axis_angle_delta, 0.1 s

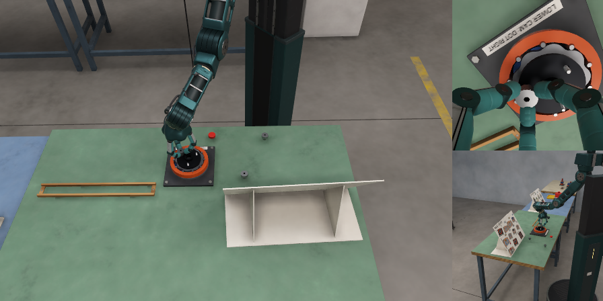R 473 150 876, 0 0 -100, 21 98 0, 18, tips 0 -18 152, 15 8 151, -15 9 152. Base. Camera 850 899 1859, -39 -50 -77, -76 64 -4

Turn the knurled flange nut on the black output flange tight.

position: 0.1 0.0 0.1; rotation: 0.00 0.02 -1.00 28.5; gripper: 0.3; thumb: 0.0 1.4 -0.7; index: -1.4 -0.9 -0.8; middle: 1.4 -0.9 -0.8
base: 0.0 0.0 0.0
